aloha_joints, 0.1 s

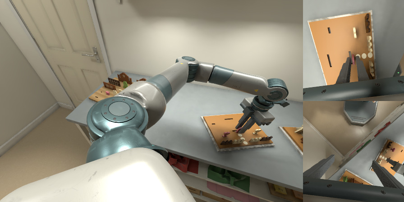R joints 104 17 -84 90 -76 100 -106, 601 -25 300, 0 0 -100, 0 100 0, 128. L joints 79 41 -84 92 -98 89 35, 652 261 51, -1 0 -100, -27 -96 1, 18. Torso joints 754. Base. Head 69 43. Camera 87 79 604, 26 68 -68, 93 -36 0
[1.374, 0.721, -1.466, 1.600, -1.716, 1.548, 0.604, 0.14, 1.819, 0.300, -1.468, 1.566, -1.334, 1.744, -1.842, 1.00, 0.754, 0.000, 0.000, 0.000, 1.205, 0.751]

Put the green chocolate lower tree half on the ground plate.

[1.408, 0.737, -1.450, 1.624, -1.686, 1.587, 0.618, 0.14, 1.819, 0.301, -1.468, 1.567, -1.334, 1.744, -1.842, 1.00, 0.754, 0.000, 0.000, 0.000, 1.204, 0.750]
